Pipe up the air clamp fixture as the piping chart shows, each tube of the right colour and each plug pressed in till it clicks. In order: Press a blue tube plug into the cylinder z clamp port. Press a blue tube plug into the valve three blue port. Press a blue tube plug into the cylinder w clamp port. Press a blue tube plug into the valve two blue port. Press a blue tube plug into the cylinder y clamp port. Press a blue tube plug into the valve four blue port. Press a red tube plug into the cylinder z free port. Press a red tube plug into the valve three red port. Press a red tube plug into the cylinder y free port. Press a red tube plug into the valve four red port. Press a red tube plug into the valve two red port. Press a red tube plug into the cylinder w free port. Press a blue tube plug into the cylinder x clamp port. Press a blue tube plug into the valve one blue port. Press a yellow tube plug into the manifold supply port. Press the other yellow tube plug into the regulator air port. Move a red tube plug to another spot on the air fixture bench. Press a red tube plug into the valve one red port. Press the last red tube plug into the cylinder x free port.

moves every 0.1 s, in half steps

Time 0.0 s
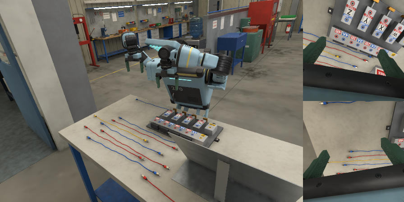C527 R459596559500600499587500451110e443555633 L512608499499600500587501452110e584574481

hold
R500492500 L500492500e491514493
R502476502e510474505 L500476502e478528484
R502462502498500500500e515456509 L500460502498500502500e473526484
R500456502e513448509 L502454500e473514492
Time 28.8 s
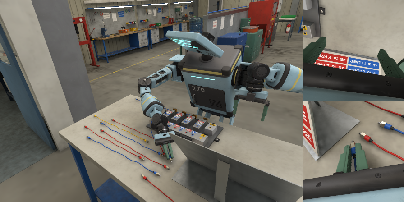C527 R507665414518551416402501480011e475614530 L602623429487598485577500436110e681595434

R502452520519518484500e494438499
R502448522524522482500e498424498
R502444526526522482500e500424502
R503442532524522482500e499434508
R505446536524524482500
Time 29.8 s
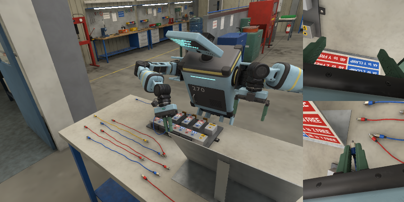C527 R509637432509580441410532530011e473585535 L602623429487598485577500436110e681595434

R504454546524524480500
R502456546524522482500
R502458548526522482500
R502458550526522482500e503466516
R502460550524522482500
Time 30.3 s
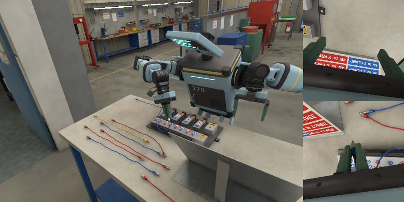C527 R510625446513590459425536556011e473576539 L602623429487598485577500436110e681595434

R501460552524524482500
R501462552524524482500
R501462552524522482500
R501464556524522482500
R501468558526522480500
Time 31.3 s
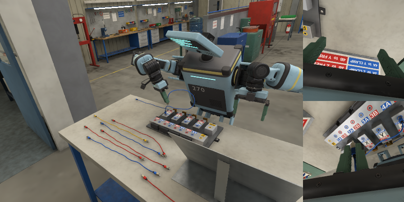C527 R510619473535593493469518593011e468573551 L602623429487598485577500436110e681595434

R500568504524522482500
R502566502522524482500
R502568502524524482500e495538484
R500568502522522482500e497536484 Le502496502
R500562502513512489500
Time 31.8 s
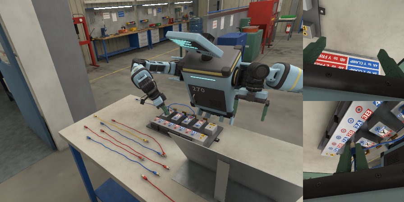C527 R510637473549587504491500600011e466583546 L602623429487598485577500436110e681595434

R500554502
R500550502
R500540500
R500530500
R500522500
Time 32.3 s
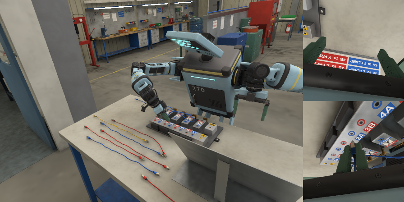C527 R510648473550587504491500600011e465589545 L602623429487598485577500436110e681594434

R498510500
hold
R500500500
hold
hold
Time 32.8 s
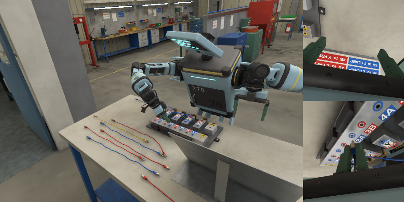C527 R510649473550587504491500600011e465590545 L602623429487598485577500436110e681594434

hold
hold
R502508500504500498500
R502518500
R500520500504500498500
R500514500
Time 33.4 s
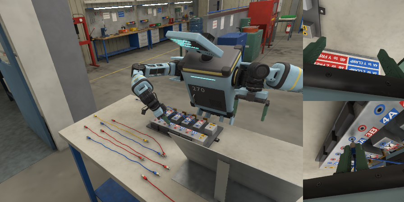C527 R510652473551586507491498600011e465592544 L602623429487598485577500436110e681594434

R500514500
R500518500
R500520502
R500524502
R500528502500500502500
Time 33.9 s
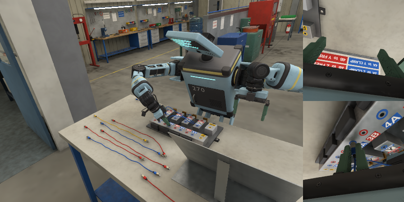C527 R510655473552585506491498600011e465594544 L602623429487598485577500436110e681594434

R500530502
R500524502
hold
hold
R500512502
R500500500502500502500
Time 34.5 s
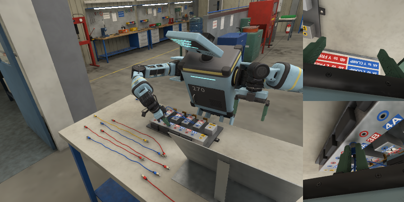C527 R510655473552585506491499600011e465594544 L602623429487598485577500436110e682594434

R502498500
R502496500500500500500
hold
hold
R500498500500500500512
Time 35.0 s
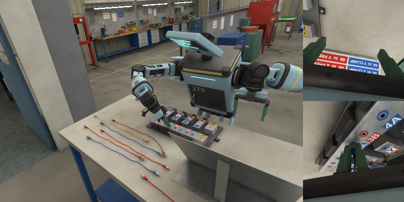C527 R510655473551586506491498600011e465594544 L602623429487598485577500436110e681594434

R500500500502500500500
hold
hold
hold
hold
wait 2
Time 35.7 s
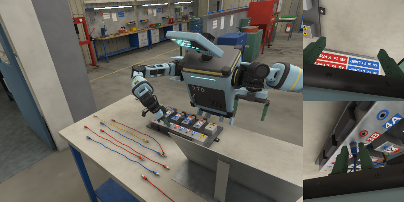C527 R510655473551586507491497600023e466594543 L602623429487598485577500436110e681594434

R494488499
R486474499
R476462498
R470454497
R465444495
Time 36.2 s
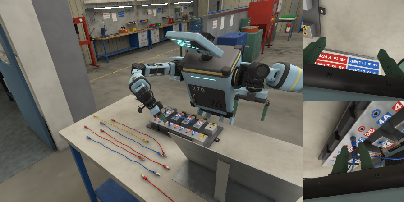C527 R505646473551586507491498600023e465591545 L602623429487598485577500436110e681594434

R463436495
R461434495
R459432496500502502500
R451426496499506512500e512450503
R444416499498512524523e515436511
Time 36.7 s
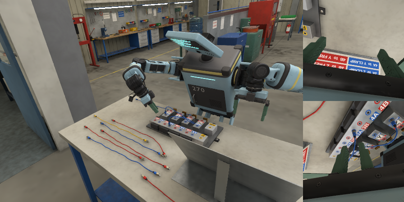C527 R493627471546589504495498600023e467582546 L602623429487598485577500436110e682594434

R441412509499514530500
R437420520501514530500
R426428527503514530500
R417444534503514530500
R409460538503514530500
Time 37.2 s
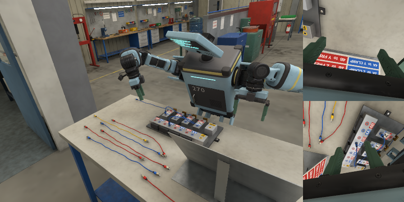C527 R473608478520598500509498600046e470568552 L602623429487598485577500436110e681594434

R407474540503514532500
R403482541505516532500
R401488543505516530500e500482526
R401492543507514530500
R401494543507514530500
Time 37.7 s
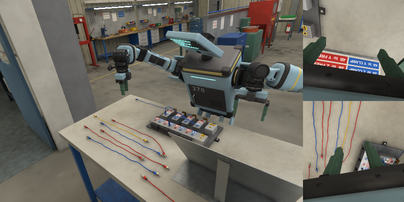C527 R447604489492600503523499597046e470564560 L602623429487598485577500436110e681594434

R403498543509514529500
R403502543509514531500
R403508541509514531500
R403514541511514529500
R409526540513514529500
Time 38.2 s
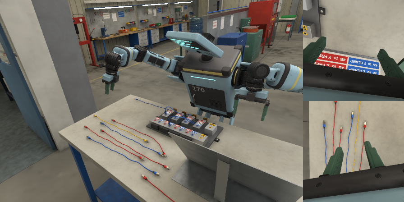C527 R420606500467593514537499593046e468565562 L602623429487598485577500436110e681594434

R413538538513514529500e484530501
R421554533512512527500
R430570530512512527500e480544498
R446582525515514529500e481550492
R459592518514514527500e483558487
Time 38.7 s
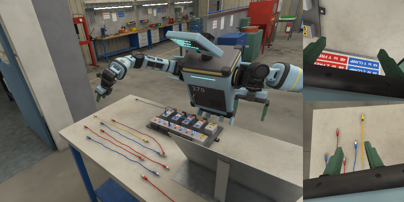C527 R401623508447579531549499587046e463575561 L602623429487598485577500436110e681594434

R473598510514514527500e486562477
R481600510516514527500e493558464
R485600507518512526500e498566458
R487594507516512525500e500574456
R491584507518514524500
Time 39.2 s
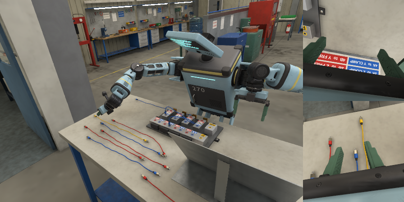C527 R396650510436559549560500580046e462593552 L602623429487598485577500436110e681594434

R492566505518514522500
R496554500511508513500
R496540500e505542490
R496522502e498528502
hold
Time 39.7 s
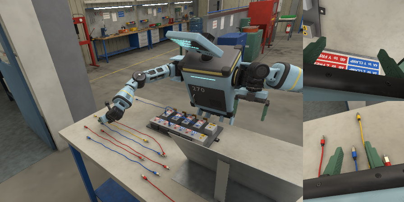C527 R395661511434550556564500577046e464606544 L602623429487598485577500436110e681594434

R500500500
hold
R498504500500500500480
R490524503498500500500
R482542506498498498500
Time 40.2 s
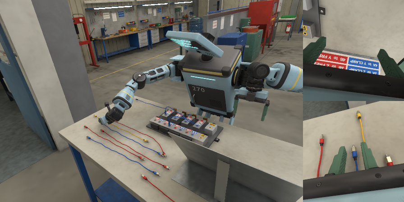C527 R394664511434551555564500577026e465608544 L602623429487598485577500436110e681594434

R486540503
R494528501
R500518498
R500510500
hold
R500504500
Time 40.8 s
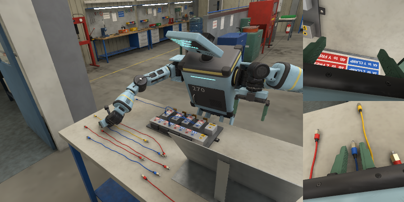C527 R392670511434551555564500577025e466613542 L602623429487598485577500436110e681594434

R500504500500500500474
hold
hold
hold
hold
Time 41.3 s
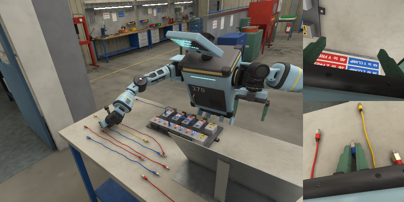C527 R392670511433551555564501577010e466613542 L602623429487598485577500436110e681594434

hold
hold
R510484501
R520464498500500498500
R523440492493500493500
R529430491487502485500
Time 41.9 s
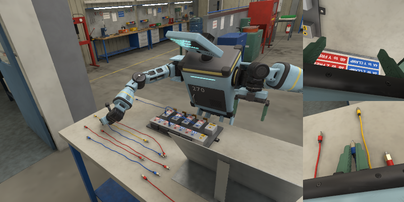C527 R395663510434553553563500578010e464607546 L602623429487598485577500436110e681594434

R537416491484502481500
R543410488486502481500
R549410486486500483500
R555414483484500483500
R565418480484502481500e502446520
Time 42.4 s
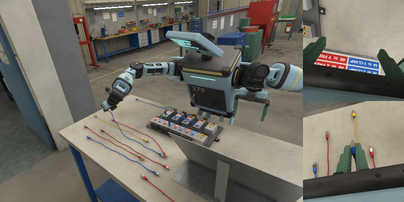C527 R408639507444570545563501577010e461590556 L602623429487598485577500436110e681594434

R574428479486502481500e507450511
R582438475486500481500e511448511
R590450474484500481500e515442509
R596460471484502481500e517448507
R600468471486502481500e518454500
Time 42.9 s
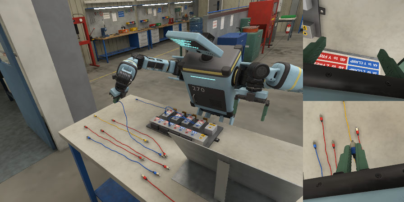C527 R431623501457584534564501577010e464576559 L602623429487598485577500436110e682594434

R600478471486502481500e516464499
R602482469484502481500e512474499
R604486469484500481500
R606488469484500481500
R606494469484500481500
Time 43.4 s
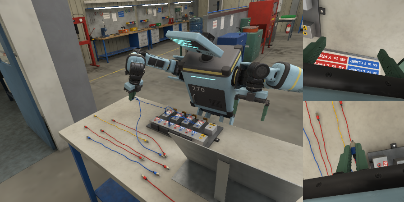C527 R458618494472593522564501577010e467569558 L602623429487598485577500436110e682594434

R606496469484502481500
R606500469486502481500
R608502468486500481500e511494483
R608502468484500479500e510494481
R606502469484500481500e510496481
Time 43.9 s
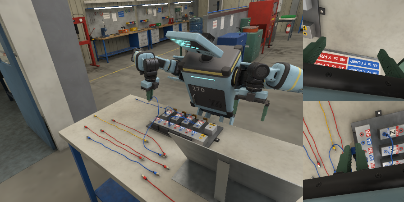C527 R487618486488599509564500577010e469568554 L602623429487598485577500436110e681594434

R606502469484500481500
R606504469484500481500
R604504469484500481500
R606506469484500481500
R606506469484500481500
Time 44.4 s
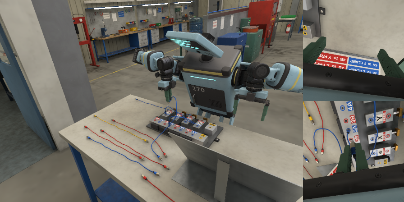C527 R516619479505600495564501577010e473568547 L602623429487598485577500436110e681594434

R606508469484500481500e519496468
R606510469484500479500e536464477
R606514471484500481500e555436483
R602524471484500481500e563432484
R590538474484500481500e563444482
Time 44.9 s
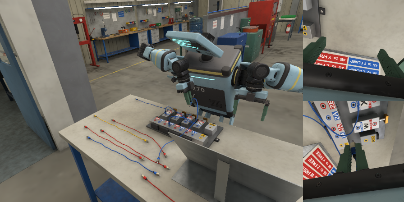C527 R544623471522596482564500577010e485557540 L602623429487598485577500436110e681594434

R553566483484500481500e533476487
R517588492482500481500e503504492
R500588498482500481500e489518493
R496576500484500483500e491520491
R498560500491500491500e501512488
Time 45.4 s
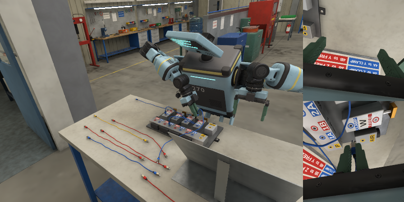C527 R551643469537588469564500577010e488557537 L602623429487598485577500436110e681594434

R500544500e511502485
R500524500e509500489
hold
hold
hold
